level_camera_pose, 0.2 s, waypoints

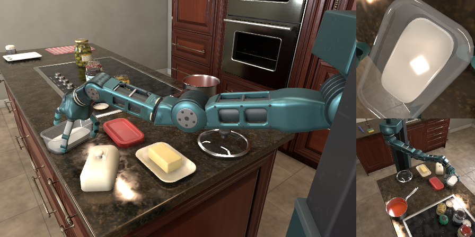R -341 443 734, -33 94 13, 81 35 -48, 126, tips 0 -75 153, 60 34 153, -60 34 153. Camera 478, 1 46 89, 100 -2 0
R415611433467594513581535452126t500500500i500500500m500500500

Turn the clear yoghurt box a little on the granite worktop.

R415611433467594513581535452109t500508501i490494501m510494501
